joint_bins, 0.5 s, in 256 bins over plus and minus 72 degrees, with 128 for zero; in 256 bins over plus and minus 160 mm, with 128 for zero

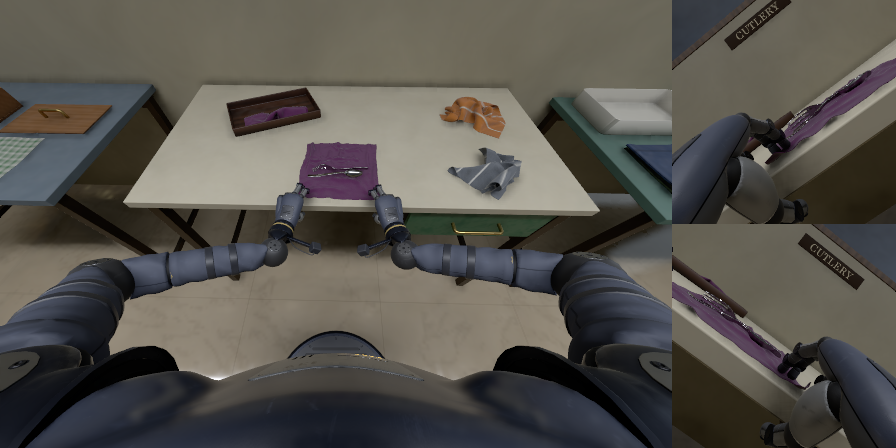R joints 45 43 -93 104 -46 -60 111, 562 -124 827, 70 12 -71, 70 12 71, 59, tips 15 10 124, 23 84 125, 6 84 125, -10 40 66, -21 39 60. L joints 41 40 -87 102 -47 -58 108, 569 105 827, 70 -13 -71, -69 12 -71, 60, tips 15 -9 124, 24 -84 125, 7 -84 125, -10 -40 66, -22 -39 59. Torso joints 704. Base. Head 0 57. Camera 120 0 1402, 54 0 -84, 0 -100 0

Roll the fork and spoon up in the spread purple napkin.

124 127 126 125 114 123 136 157 128 128 128 128 128 128 128 128 128 128 128 128 128 128 128 125 127 125 125 115 123 136 159 128 128 128 128 128 128 128 128 128 128 128 128 128 128 128 128 128 128 128 128 128
